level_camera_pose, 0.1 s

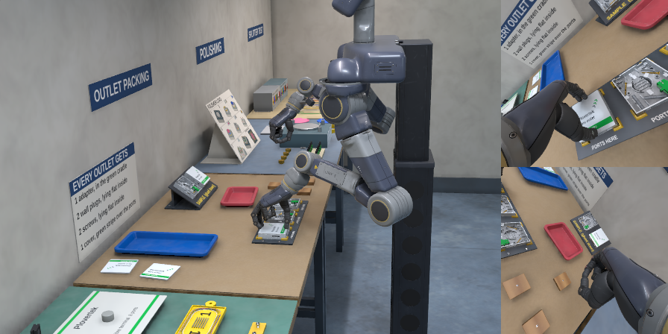R 91 586 2310, -1 100 0, -95 0 -31, 0, tips 17 39 106, 19 51 107, 6 43 69, -10 41 61, -21 40 55. L 39 719 1822, -1 100 1, 98 1 -20, 66, tips 14 -6 125, 23 -85 126, 6 -88 124, -10 -43 56, -22 -42 51. Base. Camera 756, -1 28 96, 100 4 0
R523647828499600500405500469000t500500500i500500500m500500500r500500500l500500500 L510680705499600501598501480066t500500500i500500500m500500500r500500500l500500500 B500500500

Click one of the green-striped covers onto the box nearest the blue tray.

R522646827500600500405500469000t500501499i500499499 L510680705500600500598500480051t502475498i500508499m500511499r500501501
